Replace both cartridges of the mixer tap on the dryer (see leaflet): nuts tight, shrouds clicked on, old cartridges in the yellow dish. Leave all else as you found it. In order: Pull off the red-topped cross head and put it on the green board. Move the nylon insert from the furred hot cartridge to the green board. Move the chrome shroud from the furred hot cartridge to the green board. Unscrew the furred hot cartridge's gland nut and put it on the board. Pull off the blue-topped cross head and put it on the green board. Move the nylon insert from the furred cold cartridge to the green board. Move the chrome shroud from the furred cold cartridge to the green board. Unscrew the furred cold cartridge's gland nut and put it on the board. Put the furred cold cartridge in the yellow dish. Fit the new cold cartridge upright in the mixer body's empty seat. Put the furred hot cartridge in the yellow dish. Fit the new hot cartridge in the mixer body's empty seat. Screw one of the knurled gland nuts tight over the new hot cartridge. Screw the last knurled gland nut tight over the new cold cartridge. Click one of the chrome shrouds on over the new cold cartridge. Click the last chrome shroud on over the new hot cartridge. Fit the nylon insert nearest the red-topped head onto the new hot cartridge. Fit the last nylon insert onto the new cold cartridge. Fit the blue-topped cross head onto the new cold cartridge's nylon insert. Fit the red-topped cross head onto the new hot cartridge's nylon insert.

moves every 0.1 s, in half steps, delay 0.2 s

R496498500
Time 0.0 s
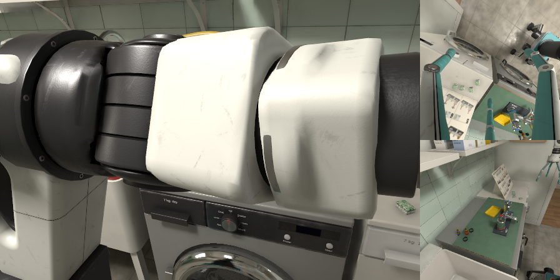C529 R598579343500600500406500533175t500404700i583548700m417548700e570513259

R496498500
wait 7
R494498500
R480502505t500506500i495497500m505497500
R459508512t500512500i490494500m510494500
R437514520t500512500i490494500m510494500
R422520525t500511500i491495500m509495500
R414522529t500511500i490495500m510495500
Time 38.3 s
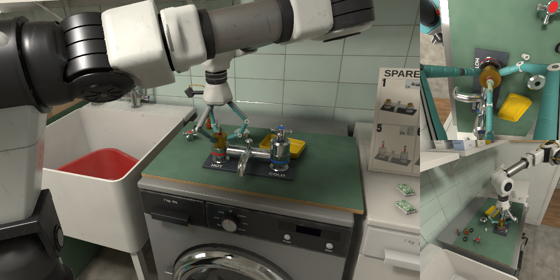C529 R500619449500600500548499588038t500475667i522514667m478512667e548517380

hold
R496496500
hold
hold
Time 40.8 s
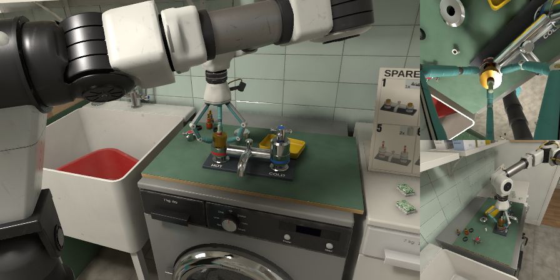C529 R500618449500600500472500404050t500469670i527516670m473516670e548518380

R498498498500646500500
R498498498500646500500e500502498
R498498498500644500500
R498496498500644500500
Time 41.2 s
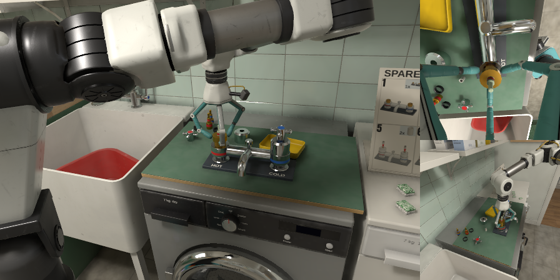C529 R500618449500600500408500462050t500469670i527516670m473516670e548517380

R498496498500638500500
R498496496500596500500
R498498498500548500500
hold
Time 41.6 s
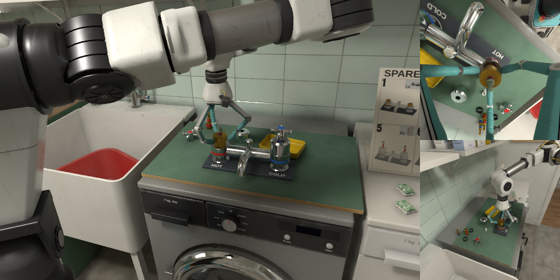C529 R500618449500600500409500541050t500469670i527516670m473516670e548517380

hold
hold
R498498496500498500500t500502497i498499497m503498497
R498498496500496500500t500505497i496498497m505497497
R498498496500494500500i496498498
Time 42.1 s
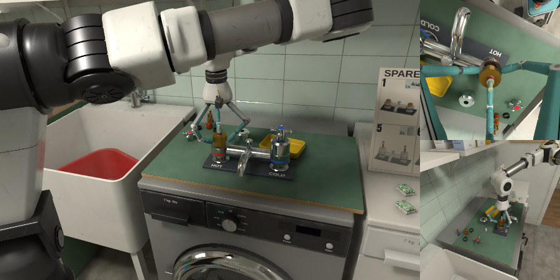C529 R500618449500600500411500546050t500469670i527516670m473516670e548517380

R496496498500490500500t500505500i496498500m504498500
R498496498500480500500t500501500i500499500m501500500
R498496498500462500500t500503498i497497498m504498498
R498498498502426500500t500506496i493495496m507496496e502504492
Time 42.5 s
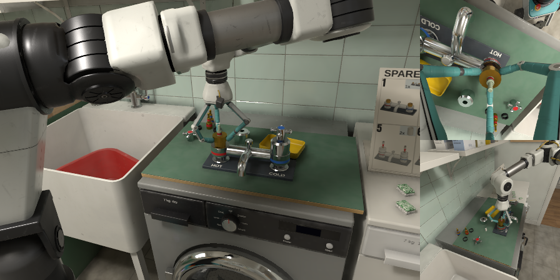C529 R500618449500600500409500542041t500473668i524514668m477513668e548517380

R498498498502390500500t500508495i491495495m509495495
R498496498500366500500t500507497m508496496
R498496498500358500500
R496496498500354498500
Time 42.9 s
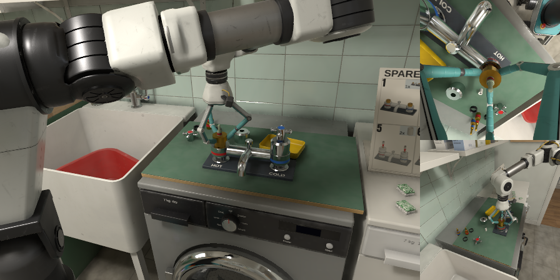C529 R500618449500600500400500494038t500475666i522514667m478512667e548518379

R498496498500354500500t500505498
R498496498500354500500m508496497
R498496498500354500500e502502494
R498496498502354500500
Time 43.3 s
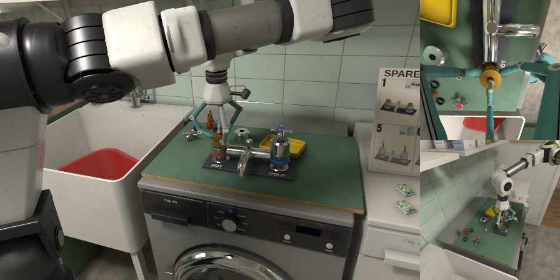C529 R500618449500600500442500419038t500475666i522514667m478512666e548517380

R498496498502354500500
R498496498500354500500
R498496498500354498500
R498496498500354500500
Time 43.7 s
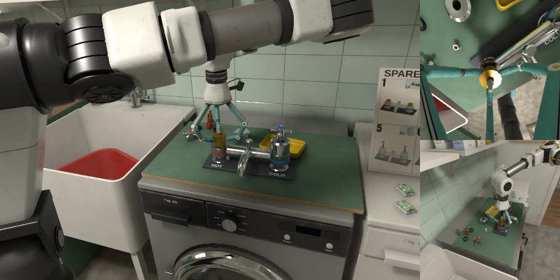C529 R500618449500600500528500404038t500475666i522514667m478512667e548518380

R498496498502354500500
R500496498500354500500e502502494
R500496498500354500500
R498496500500354500500
